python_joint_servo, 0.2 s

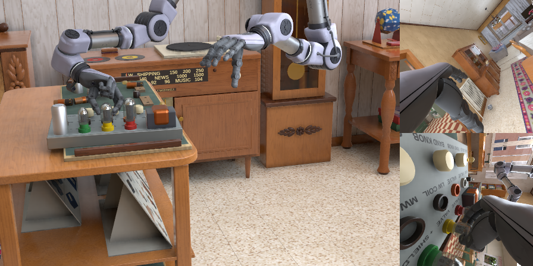R joints 37 1 57 60 -104 -160, 565 -85 103, 40 68 -62, -87 50 -1, 27, tips 12 26 124, 22 66 125, 5 69 125, -12 42 56, -28 40 51. L joints -17 3 135 0 -45 0, 455 282 250, 59 4 -80, -80 5 -59, 96, tips 15 12 123, 26 -105 124, 5 -106 125, -16 -106 122, -40 -102 103. Torso joints 609. Base. Camera 1507 1338 573, -64 -70 -31, -73 68 -2
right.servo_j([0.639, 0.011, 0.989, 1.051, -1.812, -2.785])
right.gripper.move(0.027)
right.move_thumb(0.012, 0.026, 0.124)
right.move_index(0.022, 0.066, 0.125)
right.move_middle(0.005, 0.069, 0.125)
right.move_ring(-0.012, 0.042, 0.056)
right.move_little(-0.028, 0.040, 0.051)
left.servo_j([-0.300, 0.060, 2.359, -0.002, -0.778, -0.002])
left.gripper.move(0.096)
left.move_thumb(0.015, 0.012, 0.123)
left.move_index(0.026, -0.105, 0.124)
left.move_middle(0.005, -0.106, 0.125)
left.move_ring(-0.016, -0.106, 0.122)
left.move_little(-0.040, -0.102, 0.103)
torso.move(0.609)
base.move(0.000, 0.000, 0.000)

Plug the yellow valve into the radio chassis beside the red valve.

right.servo_j([0.640, 0.009, 1.003, 1.046, -1.818, -2.774])
right.gripper.move(0.012)
right.move_thumb(0.019, 0.065, 0.107)
right.move_index(0.020, 0.048, 0.119)
right.move_middle(0.005, 0.048, 0.117)
right.move_ring(-0.012, 0.043, 0.056)
left.servo_j([-0.298, 0.059, 2.359, -0.002, -0.779, -0.003])
